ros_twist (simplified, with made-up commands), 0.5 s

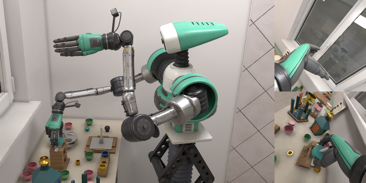R 570 -212 158, -1 -1 -100, 34 94 -1, 63, tips 15 8 124, 24 86 125, 7 86 126, -10 40 66, -21 39 60. L 499 120 765, 71 -66 -23, -70 -71 -11, 96, tips 15 12 123, 21 -106 124, 4 -106 125, -13 -107 122, -28 -104 102. Base. Camera 511 1447 1108, -19 -90 -38, -98 20 3

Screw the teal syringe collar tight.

right_twist: {linear: {x: 0.003, y: 0.000, z: 0.007}, angular: {x: 0.00, y: 0.00, z: -0.02}}
right_gripper: {position: 0.049}
right_thumb: {thumb_x: 0.000, thumb_y: 0.000, thumb_z: 0.000}
right_index: {index_x: 0.000, index_y: -0.015, index_z: 0.000}
right_middle: {middle_x: 0.001, middle_y: -0.017, middle_z: 0.000}
right_ring: {ring_x: 0.000, ring_y: 0.000, ring_z: 0.000}
right_little: {little_x: 0.000, little_y: 0.000, little_z: 0.000}
left_twist: {linear: {x: 0.000, y: 0.000, z: 0.000}, angular: {x: 0.00, y: 0.00, z: 0.00}}
left_gripper: {position: 0.096}
left_thumb: {thumb_x: 0.000, thumb_y: 0.000, thumb_z: 0.000}
left_index: {index_x: 0.000, index_y: 0.000, index_z: 0.000}
left_middle: {middle_x: 0.000, middle_y: 0.000, middle_z: 0.000}
left_ring: {ring_x: 0.000, ring_y: 0.000, ring_z: 0.000}
left_little: {little_x: 0.000, little_y: 0.000, little_z: 0.000}
cmd_vel: {linear: {x: 0.000, y: 0.000}, angular: {z: 0.000}}
